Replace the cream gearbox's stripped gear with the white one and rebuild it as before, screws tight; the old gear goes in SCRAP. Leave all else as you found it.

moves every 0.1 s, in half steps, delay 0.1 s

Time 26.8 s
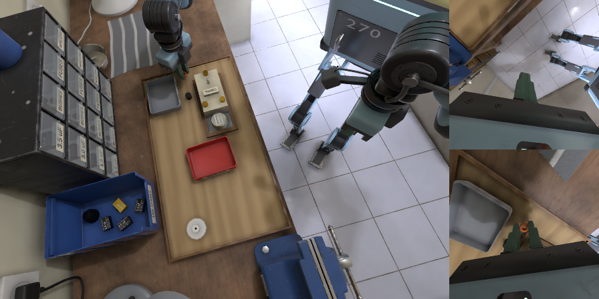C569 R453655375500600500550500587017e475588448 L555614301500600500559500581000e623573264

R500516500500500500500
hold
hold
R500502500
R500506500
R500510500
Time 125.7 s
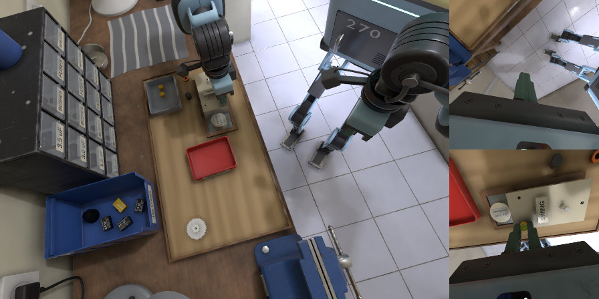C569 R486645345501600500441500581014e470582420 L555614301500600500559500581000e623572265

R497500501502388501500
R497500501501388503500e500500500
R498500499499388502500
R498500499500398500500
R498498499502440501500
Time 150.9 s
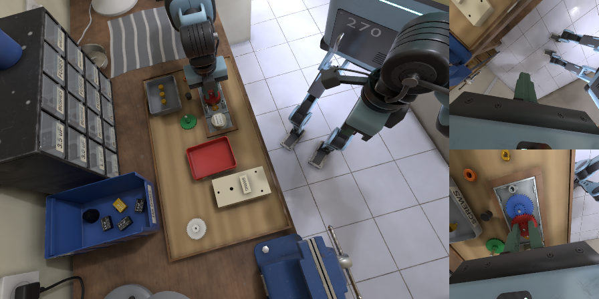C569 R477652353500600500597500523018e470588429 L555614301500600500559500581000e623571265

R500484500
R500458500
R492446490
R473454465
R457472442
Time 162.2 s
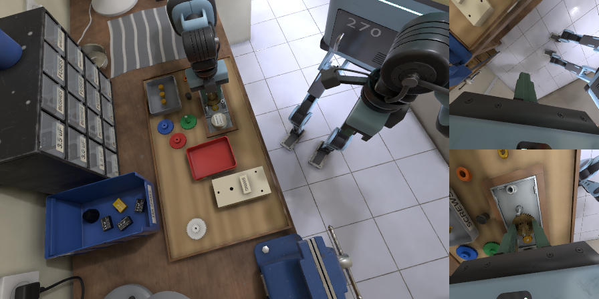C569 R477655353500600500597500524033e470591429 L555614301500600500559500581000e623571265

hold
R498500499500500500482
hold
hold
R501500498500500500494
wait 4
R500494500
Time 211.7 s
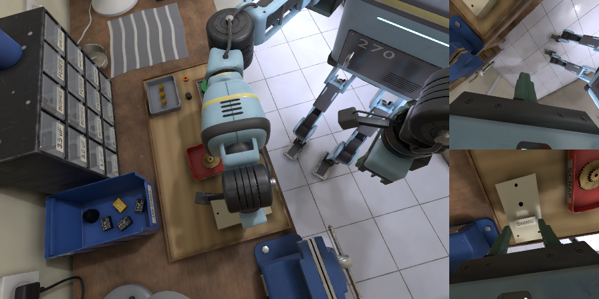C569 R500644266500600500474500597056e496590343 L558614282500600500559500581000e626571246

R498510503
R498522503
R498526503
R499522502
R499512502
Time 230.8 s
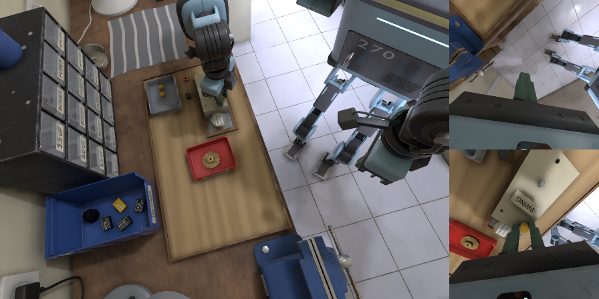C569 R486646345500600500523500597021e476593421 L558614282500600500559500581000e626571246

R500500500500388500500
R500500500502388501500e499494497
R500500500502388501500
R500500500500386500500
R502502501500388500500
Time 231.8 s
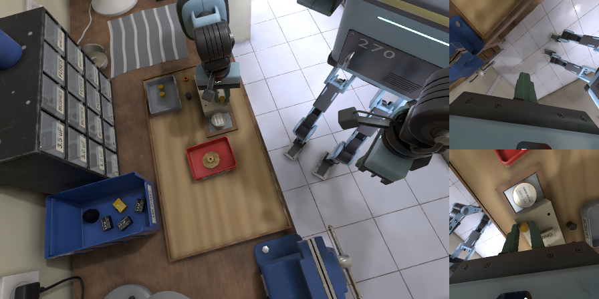C569 R486646345500600500400500499021e476593421 L558614282500600500559500581000e626571246

hold
R500500500500522500490
R500500500500566500500
R500500500500600500500
R500500500498610499500
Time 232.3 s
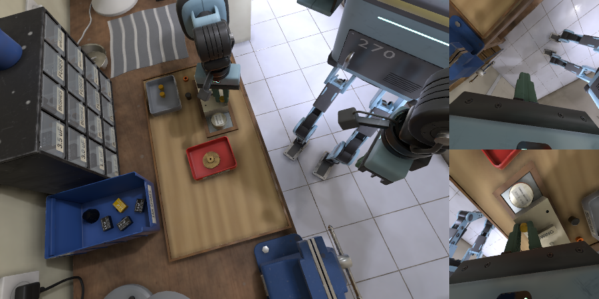C569 R486646345500600500409500541014e476593421 L558614282500600500559500581000e626571246

R500500500498612499500e500496500
R500500500499612497496
R500500500499614497500
R500500500498614499500
R500500500498612499500e501496503
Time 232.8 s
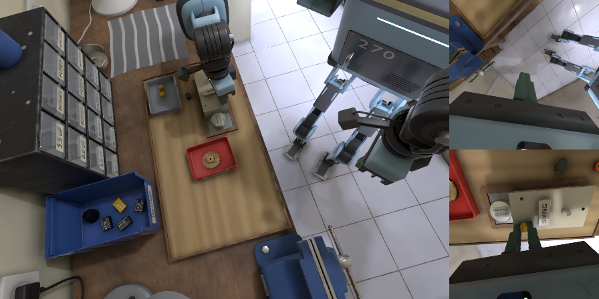C569 R486646345500600500482500598014e476593421 L558614282500600500559500581000e626571246

R500500500498612499500
R500500500498612499500
R500500500498612499500
R500500500498614499500
R500500500500614500500e500494500
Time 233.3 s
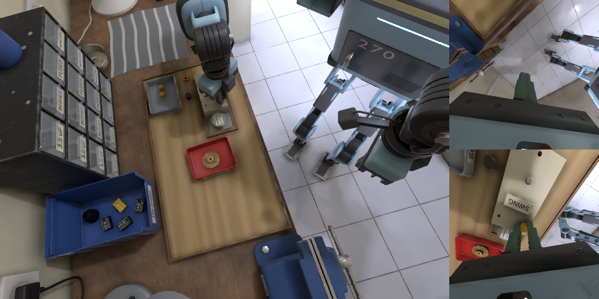C569 R486646345500600500584500554014e476594421 L558614282500600500559500581000e626571246

R500500500500612500500
R500500500500612500500
R500500500498612499500
R500500500498612499500
R500500500498612499500e500496500
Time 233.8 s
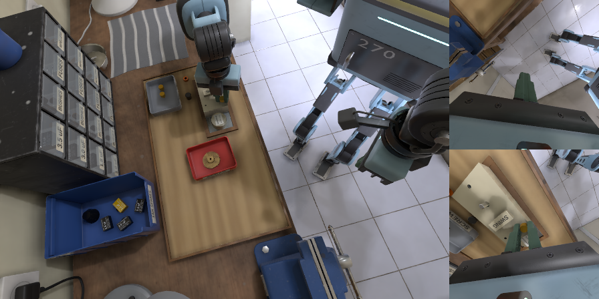C569 R486646345500600500593500462014e476594421 L558614282500600500559500581000e626571246

R500500500500614500500
R500500500498614499500
R500500500498612499500
R500500500499612497500e500496500
R500500500499612497500
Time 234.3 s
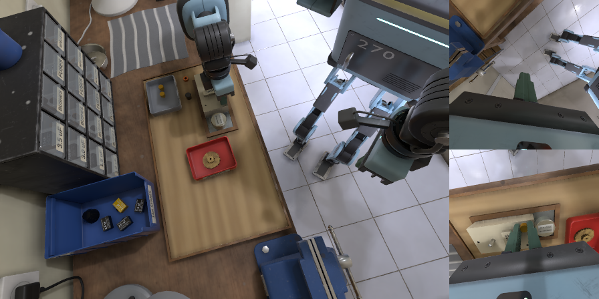C569 R486646345500600500512500401014e476593421 L558614282500600500559500581000e626571246

R500500500498612499500
R500500500500612500500
R500500500498614499500
R500500500498602499500e501494503
R500500500500560500500
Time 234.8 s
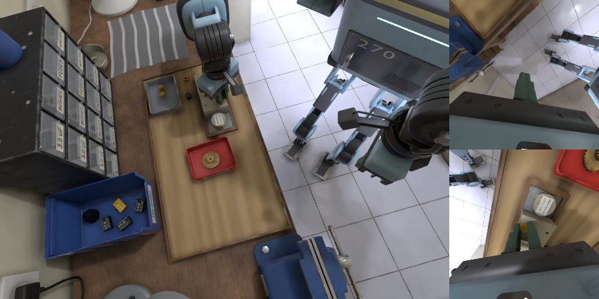C569 R486646345500600500419500442014e476593421 L558614282500600500559500581000e626571246

R500500500500520500500
hold
hold
R500500500500452500510
R500500500500404500508
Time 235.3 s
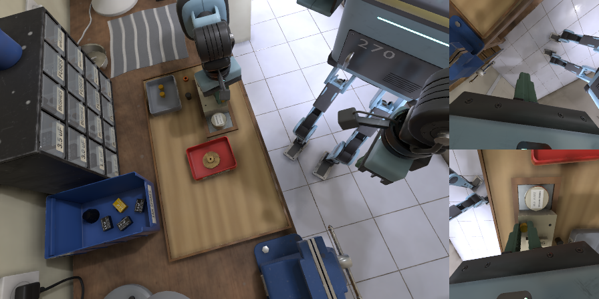C569 R486646345500600500417500444015e476593421 L558614282500600500559500581000e626571246

R500500500502390501500
R500500500502388501500
R500500500502388501500e499496497
R500500500500388500500
R500500500500388500500
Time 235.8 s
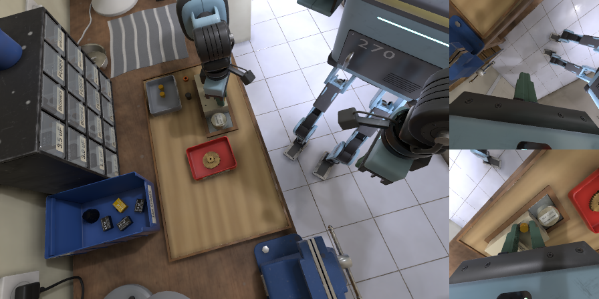C569 R486646345500600500498500400022e476593421 L558614282500600500559500581000e626571246

R500500500501386503500
R500500500499386502500e501496498
R500500500500388500500
R500500500502388501500
R500500500502388501500
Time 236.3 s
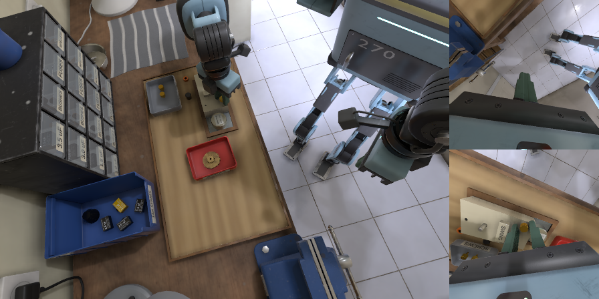C569 R486646345500600500592500460022e476593421 L558614282500600500559500581000e626571246

R500500500500388500500
R500500500500388500500e501496503
R500500500499388502500
R500500500501388503500
R500502500502388501500
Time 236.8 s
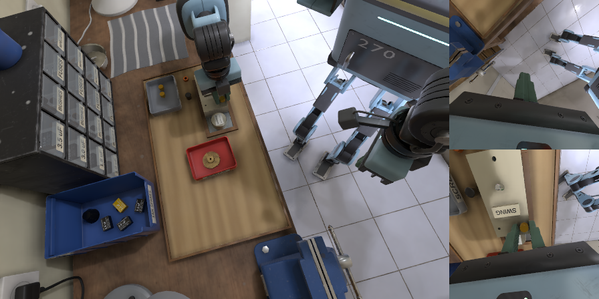C569 R486646345500600499585501552022e476593421 L558614282500600500559500581000e626571246

R500500500502386501500e499496497
R500500500500386500500
R500498500500388500500
R500500500502388501500
R500500500502388501500
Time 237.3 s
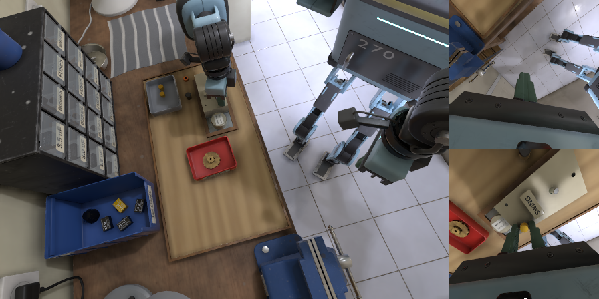C569 R486646345500600500495500600022e476593421 L558614282500600500559500581000e626571246

R500500500502388501500e499494497
R500500500500388500500
R500500500500388500500
R500500500502386501500
R500500500501388503500
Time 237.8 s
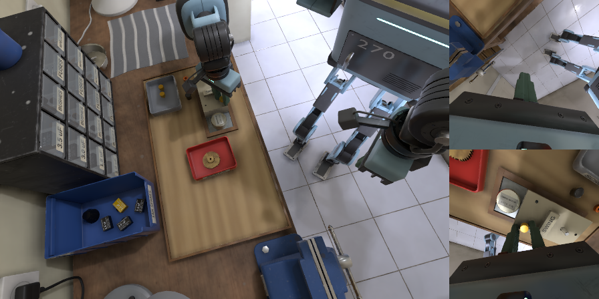C569 R486646345501600500410500544022e476593421 L558614282500600500559500581000e626571246

R500500500499422502500
R500500500500468500500e501494503
hold
R500500500
hold
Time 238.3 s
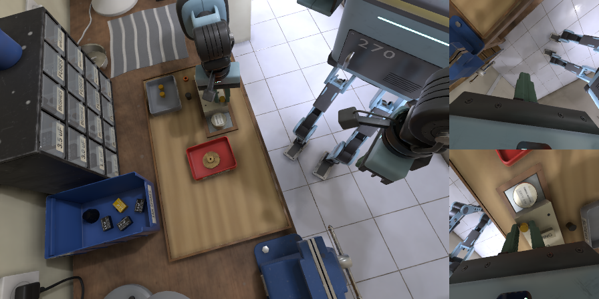C569 R486646345500600500400500499022e476593421 L558614282500600500559500581000e626571246

R500500500500500500500
R500500500500514500490
R500500500500556500500
R500500500498594499500
R500500500498610499495
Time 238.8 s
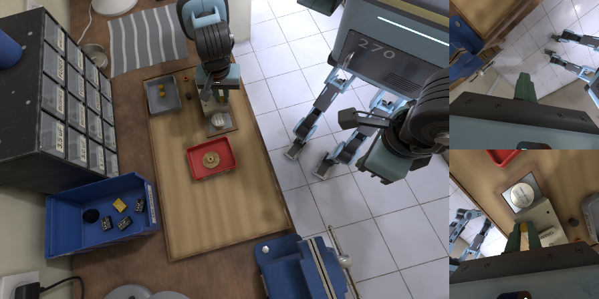C569 R486646345500600500407500537014e476593421 L558614282500600500559500581000e626571246

R500500500499612497500e500496500
R500500500499612497500
R500500500498614499500
R500500500498614499500
R500500500498612499500e500496500
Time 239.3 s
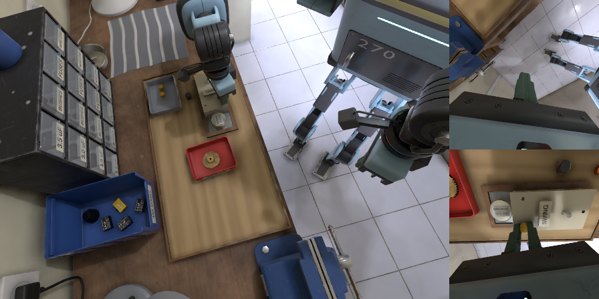C569 R486646345500600500478500598014e476593421 L558614282500600500559500581000e626571246

R500500500498612499500
R500500500498612499500
R500500500498612499500
R500500500498612499500
R500500500498614499500e501496498
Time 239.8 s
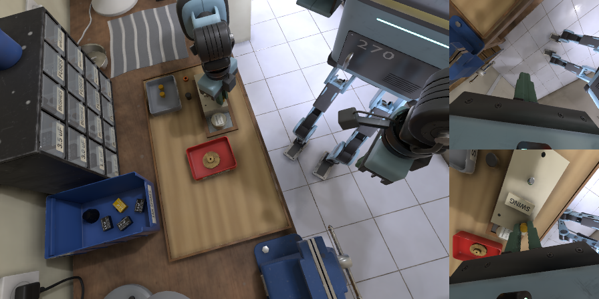C569 R486646345500600500581500558014e476594421 L558614282500600500559500581000e626571246

R500500500498614499500
R500500500498612499500
R500500500498612499500
R500500500500612500500e499496497
R500500500500612500500
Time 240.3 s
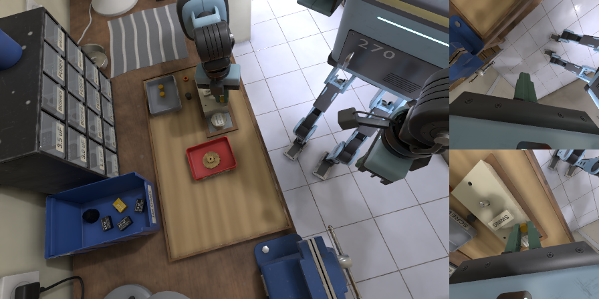C569 R486646345500600500594500466014e476593421 L558614282500600500559500581000e626571246

R500500500498614499500
R500500500498612499500
R500500500498612499500e500496500
R500500500499612497500
R500500500499612497500
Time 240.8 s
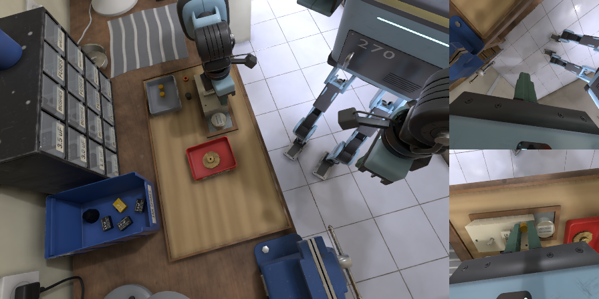C569 R486646345500600500505500400014e476593421 L558614282500600500559500581000e626571246

R500500500498614499500
R500500500498614499500
R500500500498612499500e501496503
R500500500498606499500
R500500500500570500500
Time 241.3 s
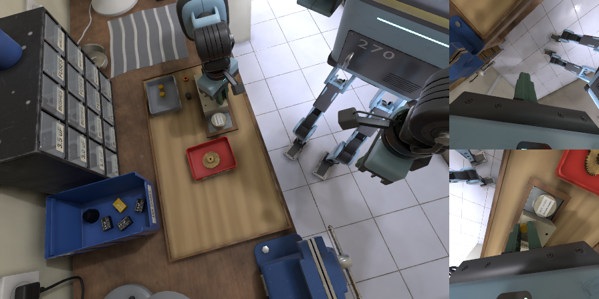C569 R486646345500600500421500438014e476593421 L558614282500600500559500581000e626571246

R500500500500526500500
hold
hold
R500500500500452500510
R500500500500406500508
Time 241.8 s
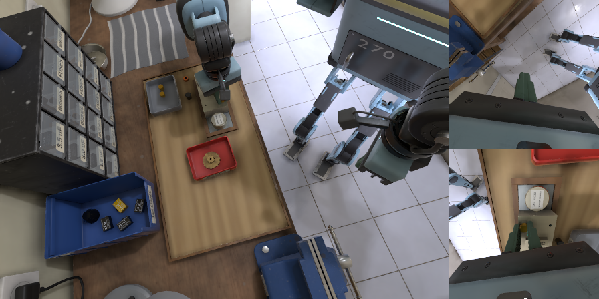C569 R486646345500600500412500452014e476593421 L558614282500600500559500581000e626571246

R500500500502390501500e499496497
R500500500502388501500
R500500500500386500500
R500500500500386500500
R500500500499388502500e501496503
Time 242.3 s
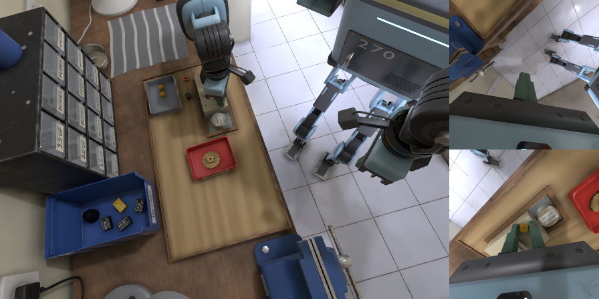C569 R486646345500600500509500400022e476593421 L558614282500600500559500581000e626571246

R500500500501388503500
R500500500501388503500
R500500500502388501500
R500500500500388500500
R500500500500388500500e501496503
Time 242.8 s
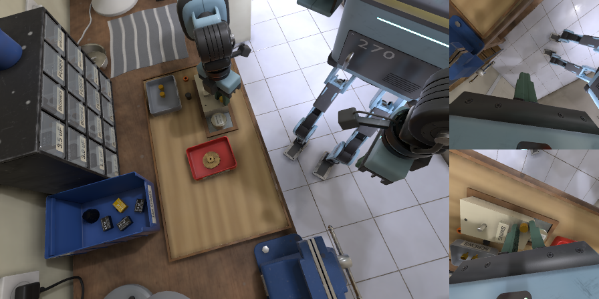C569 R486646345500600500592500460022e476594421 L558614282500600500559500581000e626571246

R500500500502388501500
R500500500502386501500
R500500500500386500500
R500500500500388500500e501496503
R500500500502388501500
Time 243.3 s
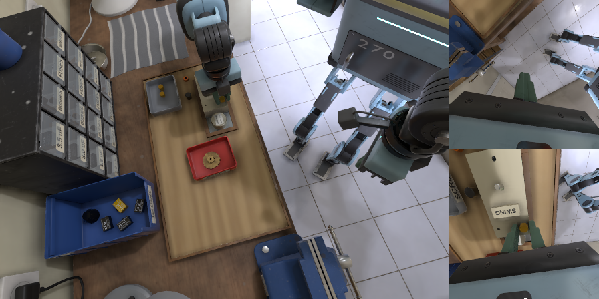C569 R486646345500600500579500561022e476593421 L558614282500600500559500581000e626571246

R500500500501388503500
R500500500500388500500
R500500500500388500500
R500500500502388501500e499496502
R500500500502388501500
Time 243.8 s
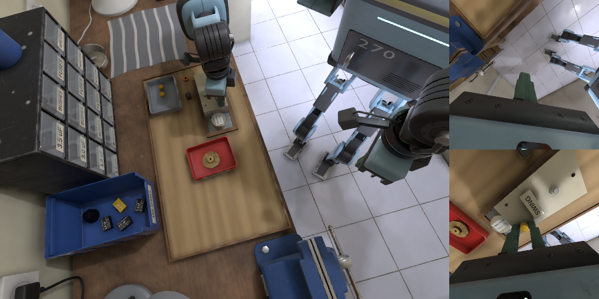C569 R486646345500600500495500600022e476593421 L558614282500600500559500581000e626571246

R500500500500388500500
R500500500500388500500
R500500500501388503500e500496500
R500500500501386503500
R500500500502388501500
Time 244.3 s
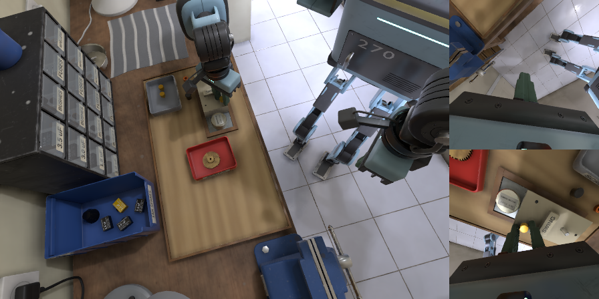C569 R486646345500600500406500533022e476593421 L558614282500600500559500581000e626571246

R500500500502422501500
R500500500500468500500
R500500500
hold
R500500500500502500490
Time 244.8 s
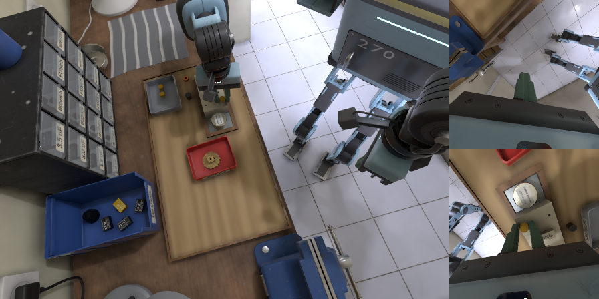C569 R486646345500600500400500499022e476593421 L558614282500600500559500581000e626571246

R500500500500534500500
R500500500500580500500
R500500500498606499495e501494503
R500500500498612499500
R500500500499612497500
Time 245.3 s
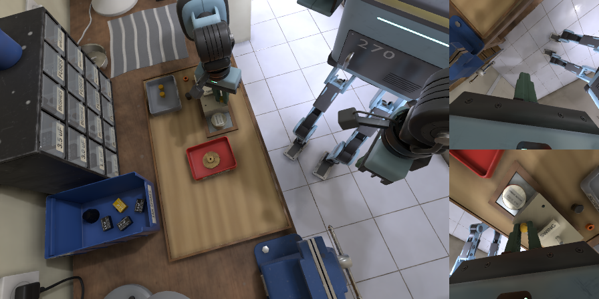C569 R486646345500600500424500565014e476593421 L558614282500600500559500581000e626571246

R500500500499612497500
R500500500498612499500
R500500500498612499500e501496503
R500500500498614499500
R500500500498614499500
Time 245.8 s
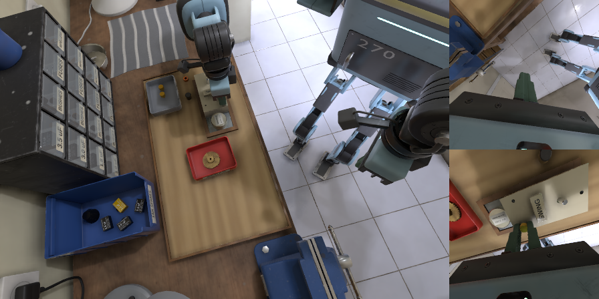C569 R486646345500600500520500598014e476593421 L558614282500600500559500581000e626571246

R500500500498612499500
R500500500498612499500e501496503
R500500500498612499500
R500500500498612499500
R500500500498612499500
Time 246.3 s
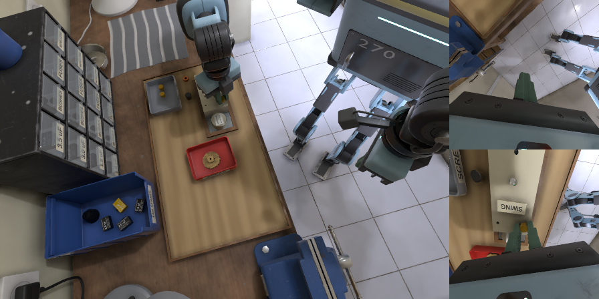C569 R486646345500600500592500540014e476593421 L558614282500600500559500581000e626571246

R500500500498614499500
R500500500500614500500e499494502
R500500500500612500500
R500500500498612499500
R500500500498612499500
